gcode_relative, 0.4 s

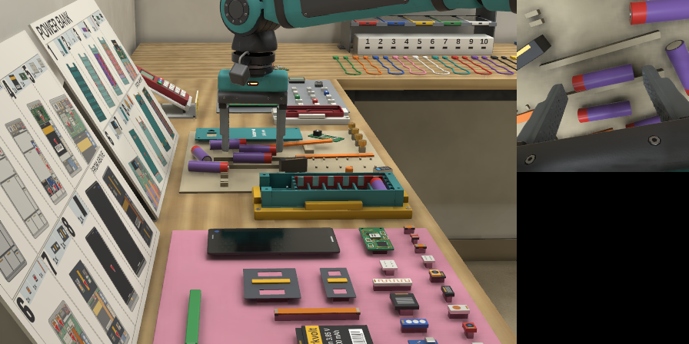R 846 -372 858, 0 0 -100, 98 18 0, 78. Camera 605 818 1208, 18 -93 -31, -98 -19 1

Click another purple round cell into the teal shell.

G91 G1 X-0.1 Y0.1 Z-2.1
